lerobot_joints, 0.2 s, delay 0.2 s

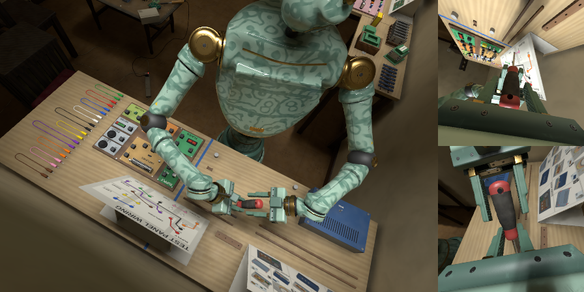R joints 48 32 -55 96 106 -74 154, 458 -30 200, 0 74 -67, 100 0 0, 26. L joints 46 30 -53 95 113 -66 -35, 458 -1 232, -1 -87 -49, 100 0 -1, 54. Torso joints 397. Base. Camera 660 -163 1034, -45 2 -89, -14 98 10
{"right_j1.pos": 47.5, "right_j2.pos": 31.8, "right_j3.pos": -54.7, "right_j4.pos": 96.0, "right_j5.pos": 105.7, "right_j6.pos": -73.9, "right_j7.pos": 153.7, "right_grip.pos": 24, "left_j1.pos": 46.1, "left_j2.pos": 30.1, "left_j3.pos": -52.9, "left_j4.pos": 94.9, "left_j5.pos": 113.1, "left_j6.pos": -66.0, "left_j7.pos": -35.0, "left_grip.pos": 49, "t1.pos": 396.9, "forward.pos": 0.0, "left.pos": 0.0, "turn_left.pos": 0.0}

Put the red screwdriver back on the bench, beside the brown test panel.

{"right_j1.pos": 47.5, "right_j2.pos": 31.8, "right_j3.pos": -54.7, "right_j4.pos": 96.0, "right_j5.pos": 105.7, "right_j6.pos": -73.9, "right_j7.pos": 153.8, "right_grip.pos": 0, "left_j1.pos": 47.4, "left_j2.pos": 39.6, "left_j3.pos": -48.8, "left_j4.pos": 99.4, "left_j5.pos": 123.1, "left_j6.pos": -71.2, "left_j7.pos": -35.0, "left_grip.pos": 49, "t1.pos": 397.0, "forward.pos": 0.0, "left.pos": 0.1, "turn_left.pos": 0.0}
